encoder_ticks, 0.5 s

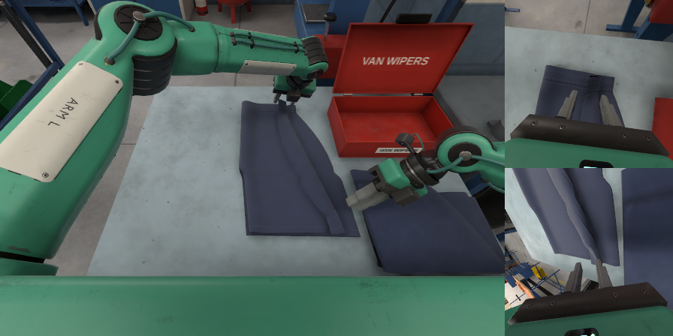R joints 57 80 -71 134 -76 60 -137, 364 -238 91, -9 57 -82, 0 -82 -57, 26. L joints 97 -9 -116 58 83 -69 70, 732 -103 82, 41 15 -90, 0 -99 -17, 44. Torso joints 610. Base. Head 0 55. Camera 127 -2 570, 57 0 -82, 0 -100 0
2694,2961,1239,3576,1185,2733,493,26,3148,1945,724,2711,2992,1260,2842,44,610,0,0,2048,2049,2673

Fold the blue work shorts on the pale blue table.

2700,2889,1238,3588,1126,2735,588,26,3165,2001,710,2774,2988,1277,2850,44,610,-3,-36,2049,2049,2673
